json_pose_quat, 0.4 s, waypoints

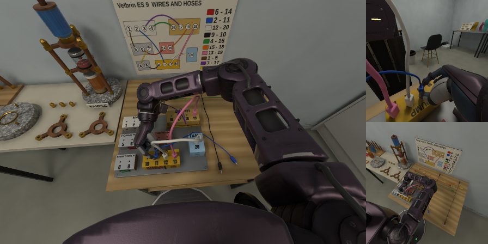R 282 77 72, -52 -40 -76, -60 80 0, 0, tips 14 30 104, 22 47 106, 6 38 53, -9 36 47, -18 35 43. Base. Head -5 57. Camera 122 -6 514, 54 -5 -84, -8 -100 0
{"arm": {"position": [0.282, 0.077, 0.072], "rotation": [0.331, 0.298, -0.888, 0.112], "gripper": 0.000, "thumb": [0.014, 0.030, 0.104], "index": [0.022, 0.047, 0.106], "middle": [0.006, 0.038, 0.053], "ring": [-0.009, 0.036, 0.047], "little": [-0.018, 0.035, 0.043]}, "base": [0.000, 0.000, 0.000], "head": [-0.084, 0.999]}

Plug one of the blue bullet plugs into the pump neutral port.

{"arm": {"position": [0.280, 0.076, 0.072], "rotation": [0.332, 0.299, -0.888, 0.112], "thumb": [0.018, 0.047, 0.098], "index": [0.017, 0.028, 0.096]}, "head": [-0.086, 0.999]}
